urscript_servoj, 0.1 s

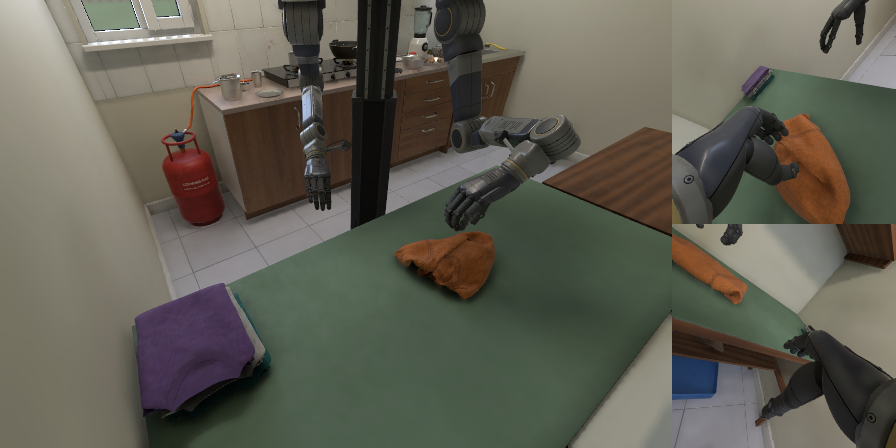R joints -7 -44 -3 111 40 -4 -44, 322 -135 839, 43 10 -90, 88 19 44, 96, tips 15 -9 124, 21 103 125, 4 103 125, -12 103 122, -28 103 103. L joints 32 29 -16 79 54 -100 -76, 489 213 920, 4 -14 -99, -30 94 -14, 45, tips 15 -17 124, 21 -77 126, 4 -77 125, -13 -77 122, -28 -79 109. Torso joints 658. Base. Camera 1085 -16 1354, -79 -9 -61, -10 99 -2
servoj([-0.1196, -0.7758, -0.0454, 1.9303, 0.7068, -0.0702, -0.7613]) # right
rq_move(0) # right
set_thumb([0.015, -0.009, 0.124]) # right
set_index([0.021, 0.103, 0.125]) # right
set_middle([0.004, 0.103, 0.125]) # right
set_ring([-0.012, 0.103, 0.122]) # right
set_little([-0.028, 0.103, 0.103]) # right
servoj([0.5534, 0.5039, -0.2848, 1.3722, 0.9440, -1.7408, -1.3318]) # left
rq_move(134) # left
set_thumb([0.015, -0.017, 0.124]) # left
set_index([0.021, -0.077, 0.126]) # left
set_middle([0.004, -0.077, 0.125]) # left
set_ring([-0.013, -0.077, 0.122]) # left
set_little([-0.028, -0.079, 0.109]) # left
set_torso([0.658])
set_base([0.000, 0.000, 0.0000])

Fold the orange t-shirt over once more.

servoj([0.1422, -0.7347, -0.1926, 1.9778, 0.4684, -0.2236, -0.6550]) # right
rq_move(26) # right
set_thumb([0.015, -0.002, 0.125]) # right
set_index([0.021, 0.101, 0.126]) # right
set_middle([0.004, 0.101, 0.125]) # right
set_ring([-0.012, 0.101, 0.122]) # right
set_little([-0.028, 0.100, 0.105]) # right
servoj([0.5412, 0.5414, -0.2826, 1.3275, 0.9496, -1.7286, -1.3298]) # left
rq_move(135) # left
set_middle([0.004, -0.076, 0.125]) # left
set_base([0.000, 0.000, 0.0001])
